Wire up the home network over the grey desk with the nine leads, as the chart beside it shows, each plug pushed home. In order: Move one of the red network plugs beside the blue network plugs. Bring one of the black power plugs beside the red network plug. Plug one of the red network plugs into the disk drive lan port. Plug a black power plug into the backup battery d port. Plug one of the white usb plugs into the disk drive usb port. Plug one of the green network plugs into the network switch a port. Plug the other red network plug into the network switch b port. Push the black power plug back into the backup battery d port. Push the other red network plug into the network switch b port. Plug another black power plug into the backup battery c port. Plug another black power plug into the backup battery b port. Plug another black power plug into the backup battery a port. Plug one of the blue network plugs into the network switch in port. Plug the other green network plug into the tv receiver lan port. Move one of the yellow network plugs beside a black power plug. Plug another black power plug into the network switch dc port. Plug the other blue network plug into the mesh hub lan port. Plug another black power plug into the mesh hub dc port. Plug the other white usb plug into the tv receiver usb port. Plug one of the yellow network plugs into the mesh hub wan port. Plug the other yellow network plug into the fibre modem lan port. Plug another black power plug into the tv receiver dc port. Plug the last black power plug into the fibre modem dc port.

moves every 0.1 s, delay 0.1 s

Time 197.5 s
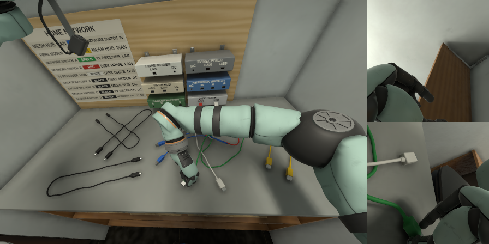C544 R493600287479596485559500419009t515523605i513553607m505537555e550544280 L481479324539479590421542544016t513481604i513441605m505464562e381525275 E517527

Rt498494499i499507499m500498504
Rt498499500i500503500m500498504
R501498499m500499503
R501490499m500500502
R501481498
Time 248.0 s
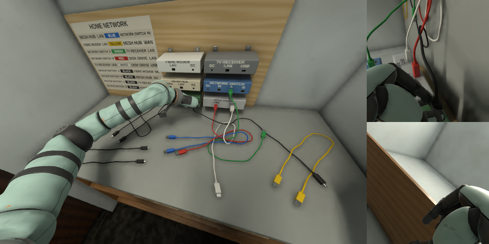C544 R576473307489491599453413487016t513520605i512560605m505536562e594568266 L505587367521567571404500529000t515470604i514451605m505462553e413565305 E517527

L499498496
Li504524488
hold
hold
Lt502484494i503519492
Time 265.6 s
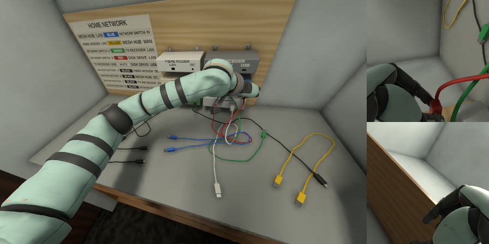C545 R575472306489491599453413487016t513520605i512560605m505536562e594567266 L549567347522569569403509522004t511473605i513451606m506462556e447555312 E517527

L500498502498499499500
L501498504
L501498504
L500499502
L499498501
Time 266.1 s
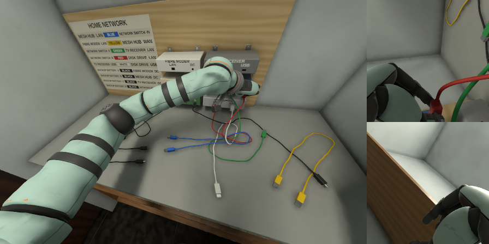C545 R575472306489491599453413487016t513520605i512560605m505536562e594567266 L550567350522570568403511520004t511473605i513451606m506462556e448555312 E517527

L499498502
L500498502
L500499502t501491498
L499499502t501490497i501509497
Lt501489497i502510497m500500499
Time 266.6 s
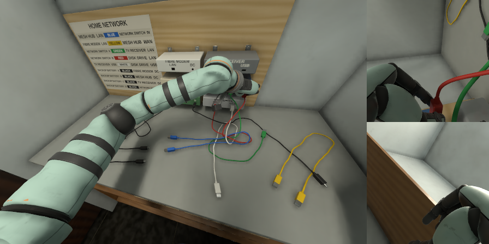C544 R575472306489490599453413486016t513520605i512560605m505536562e594567266 L550567351522570568403511520004t513473605i513450606m506462556e449555312 E517527

Lt500488496i502512496m500500498
Lt500487496i502513496
Li502514495
Lt500487496m500500499
hold
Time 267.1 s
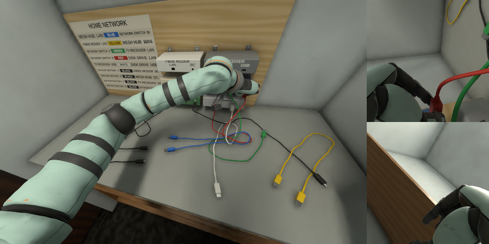C544 R575472306489490599453413486016t513520605i512560605m505536562e594567266 L550567351522570568403511520003t513472605i514450606m506462554e449555312 E517527

hold
hold
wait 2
L499499503
L499499504
L498499499
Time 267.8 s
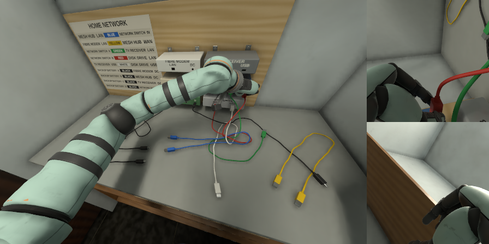C544 R575472306489490599453413486016t513520605i512560605m505536562e594567266 L550567351522570568403511521003t513472605i514450606m506462553e449555312 E517527

L496499493
L495499490
L496498489t501490497i501510497
Lt501493498i500508498
L499498496t502493498m500500501
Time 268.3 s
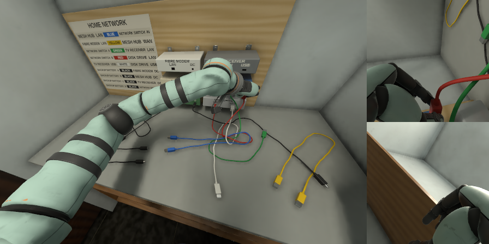C545 R575473306489491599453413487016t513520605i512560605m505536562e594567265 L549567347522570568403511520003t511472605i514450606m506462553e447555312 E517527

Lm500500502
hold
L499499500
L499499500498501499500
L498498501496502498500
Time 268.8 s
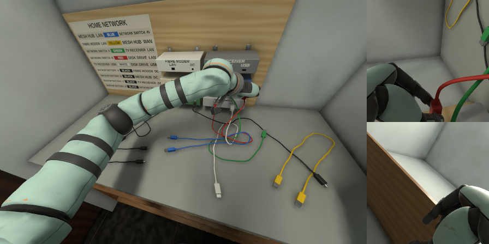C545 R575472306489491599453413487016t513520605i512560605m505536562e594567266 L549567347522570568403511520004t511473605i513450607m506462555e447555312 E517527

L498498502496503497500
L498498503496503497500
L499498504
L500498504
L501498503
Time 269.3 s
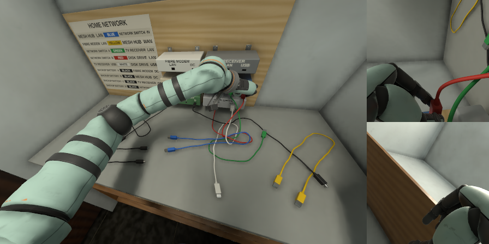C545 R575472306489491599453413487016t513520605i512560605m505536562e594567266 L549568349528573562404516524004t511473605i513450607m506462555e446556312 E517527

L501498502500500500500
L500498502
L500498502
L500499502t501491498m500501501
L500499502i502510497
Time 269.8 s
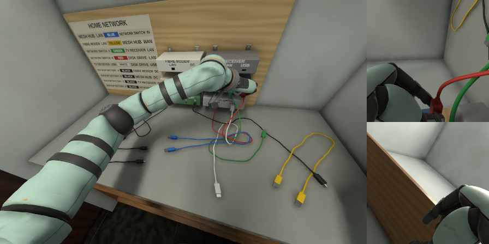C545 R575472306489490599453413486016t513520605i512560605m505536562e594567266 L550567351527574562404516523004t512473605i513450607m506462555e447555312 E517527

L499499502t500489497i502511496m500500499
Li502512496
Lt499487496i502513495m500500498
Li502514495m500499498
hold
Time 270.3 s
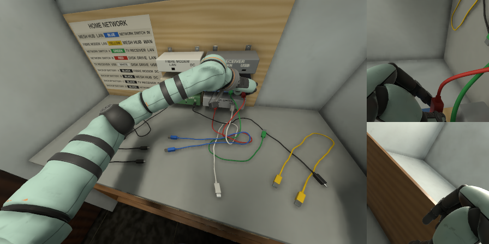C544 R575472306489490599453413486016t513520605i512560605m505536562e594567266 L550567351528573562404516524003t513472605i514451606m506463554e448555312 E517527

hold
hold
hold
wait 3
L499499503t499483494i503517494
L499499504t500474489i504525488m500501501
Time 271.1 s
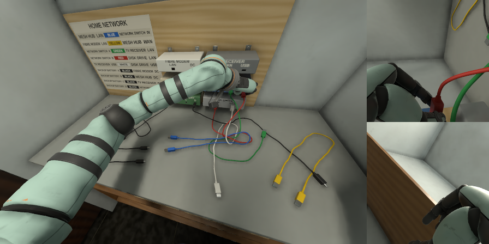C544 R575472306489490599453413486016t513520605i512560605m505536562e594567266 L550567351528573562404516524004t513472605i514451606m506462553e448555312 E517527

L499499505t501469484i504532482
L500500505m499500500
L499500506t501470485
L499500507i505532482
L499500508
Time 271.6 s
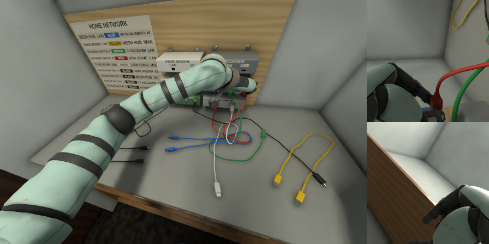C544 R576472306489490599453413486016t513520605i512560605m505536562e594567267 L550567352528574562404516524002t515470604i514450607m505462553e448555313 E517527

L498500509
Lt498471486
Lt499472486
hold
hold
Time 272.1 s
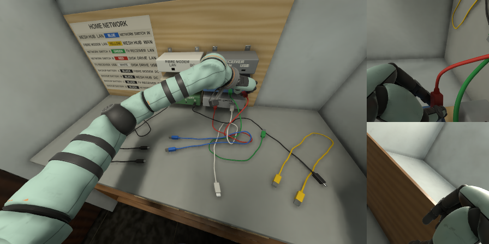C544 R576473307489490599453413486016t513520605i512560605m505536562e594568267 L550567353528574562404516524000t520468603i513449607m505462553e449555313 E517527

hold
hold
L496501507i507535480
L496501508t496473486i507536479
L495501509
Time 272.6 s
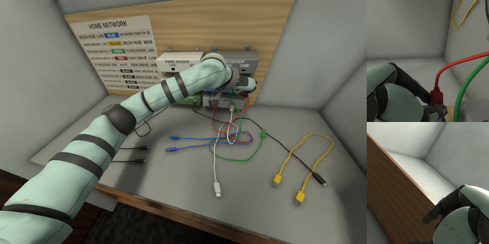C544 R575473306489490599453413486016t513520605i512560605m505536562e594567267 L550567354528574562404516524000t521467603i513449607m505462553e449555313 E517527

L495501509
L495502510t496473485
L496502510
hold
hold
